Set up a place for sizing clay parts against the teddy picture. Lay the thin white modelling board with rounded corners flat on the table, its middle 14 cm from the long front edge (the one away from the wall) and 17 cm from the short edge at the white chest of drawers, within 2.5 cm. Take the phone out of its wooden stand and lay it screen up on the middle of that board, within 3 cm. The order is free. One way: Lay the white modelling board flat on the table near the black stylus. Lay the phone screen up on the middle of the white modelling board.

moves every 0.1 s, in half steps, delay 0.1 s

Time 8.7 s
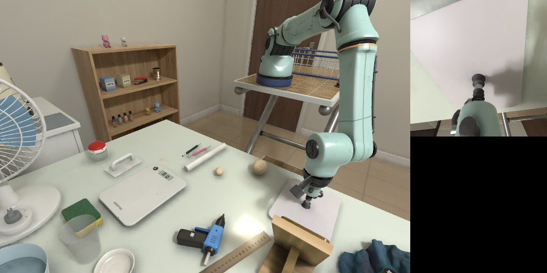C529 R576615355500600500424500565000e591488405

R487426512
R468424530
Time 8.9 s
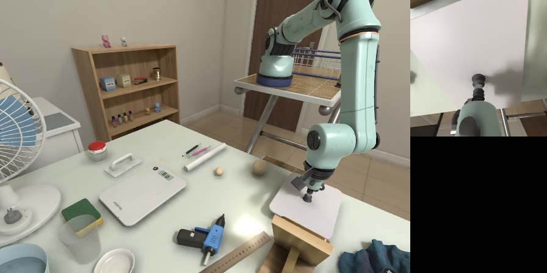C529 R576608356500600500424500565000e591483407

R447434549
R431458561
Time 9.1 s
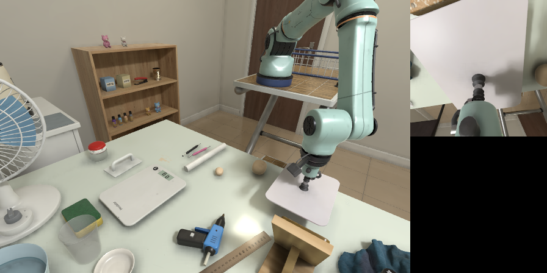C529 R571600360500600500424500565000e589475410

R424482568
R421494570
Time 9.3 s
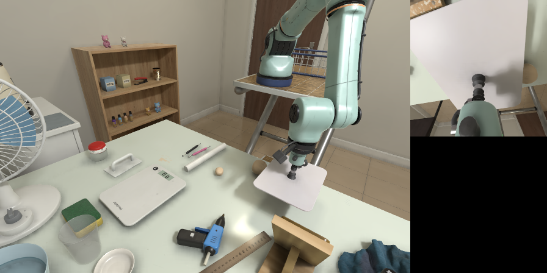C529 R563596367500600500424500565000e584469413

R419496572
R419496572
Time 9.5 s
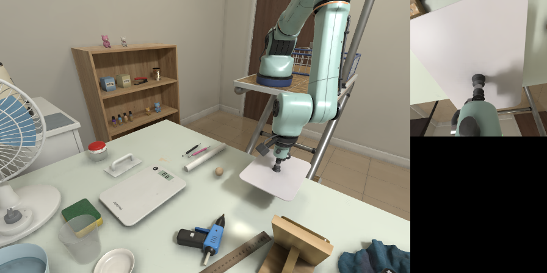C529 R554596375500600500424500565000e578466415

R419498572500502500500
R419498572
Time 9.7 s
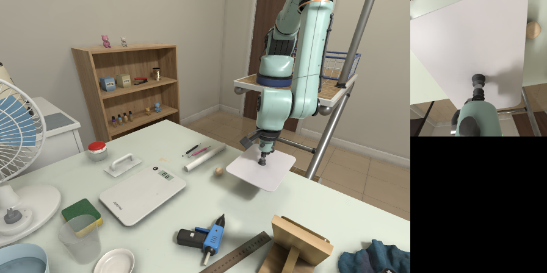C529 R545596382500600500424500565000e571463417

R419498569
R419498569
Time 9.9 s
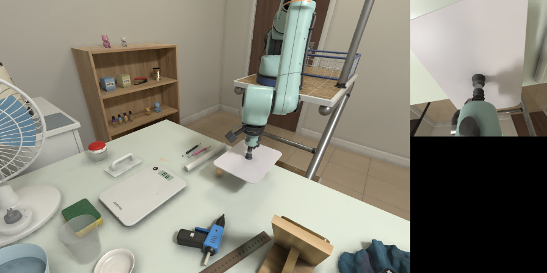C529 R536596390500600500424500565000e564462420

R419498572
R421496573
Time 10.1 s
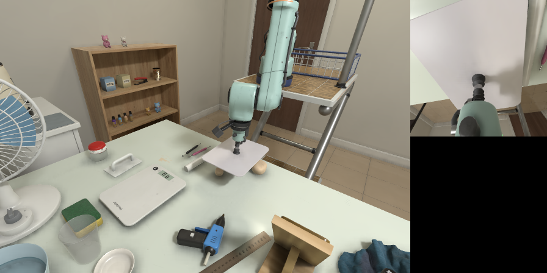C529 R527596398500600500424500565000e557461423

R421496570
R421498570
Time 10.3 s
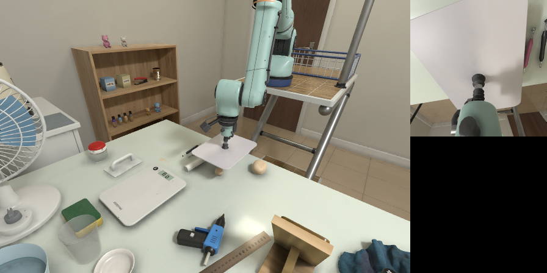C529 R518596406500600500424500565000e549460427

R419498572
R419496572
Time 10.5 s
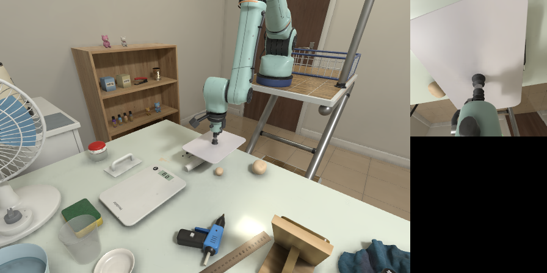C529 R509596413500600500424500565000e541460431

R421496570500502500500
R421498570
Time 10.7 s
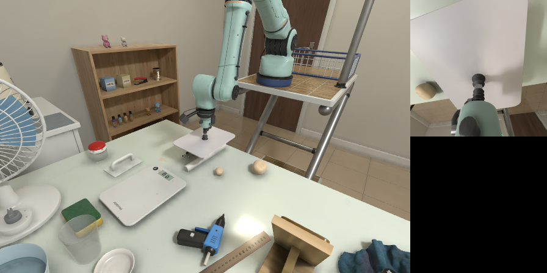C529 R500596421500600500424500566000e534460437

R421498570
R421496570
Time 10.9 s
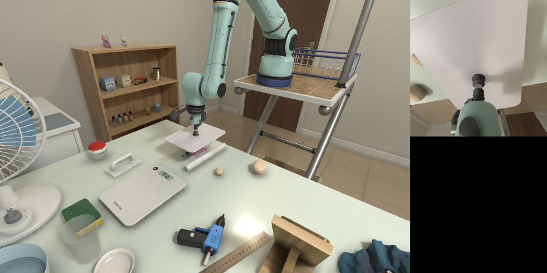C529 R491596429500600500425500566000e526460443

R421496570e441506566
R421498570e443510569
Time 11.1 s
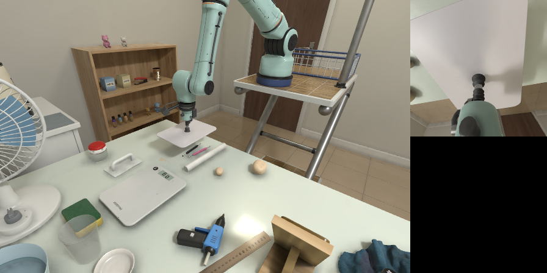C529 R482596437500600500425500566000e520461449

R421502570e448514564
R424512568e448526559
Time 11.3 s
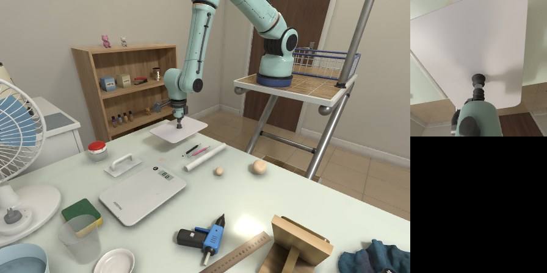C529 R473596444500600500425500566000e513462457

R430526562e450536552
R447544546e456548532
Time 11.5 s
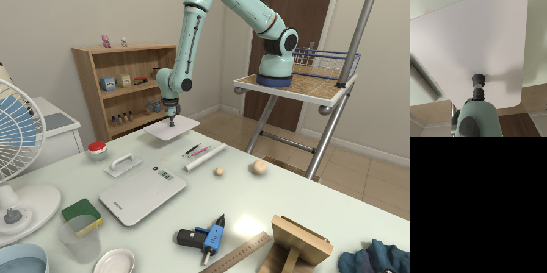C529 R464598452500600500425500566000e508464464

R469554528500502503500e467552511
R485548514e477546499
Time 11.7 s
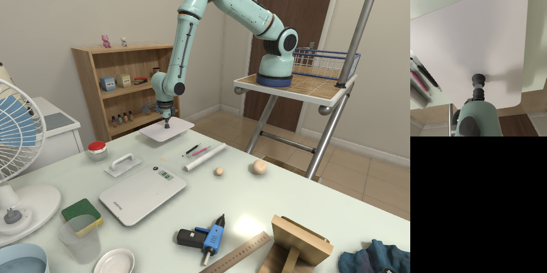C529 R459604456500600500425500566000e503470468

R497536506e486534494
R501518501e495518494
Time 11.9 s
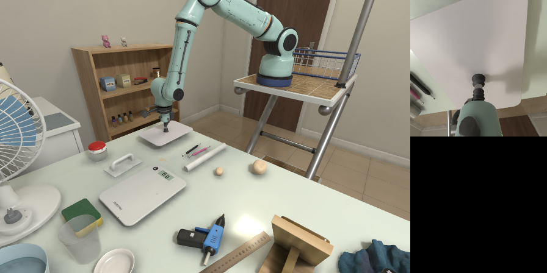C529 R458609457500600500425500567000e500475468

Re497506497
hold
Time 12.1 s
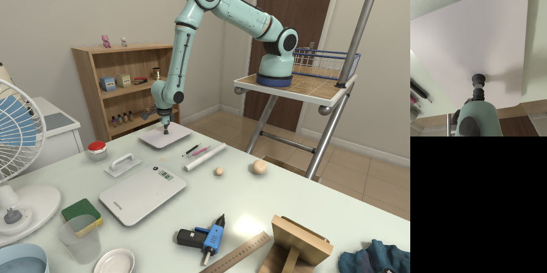C529 R458611457499600500425500567000e499477468

hold
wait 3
R504498499
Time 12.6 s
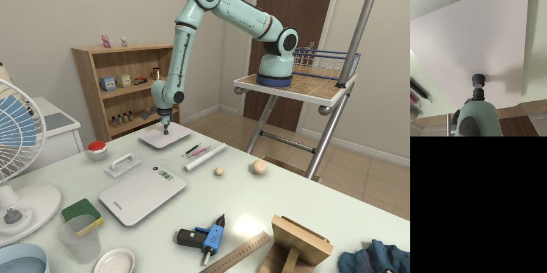C529 R458611457499600500425500567000e499477468

hold
hold
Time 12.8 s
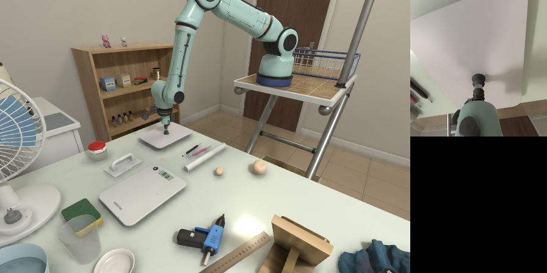C529 R458611457499600500425500566000e499477467

R500496500
hold
R501498501
R503506500
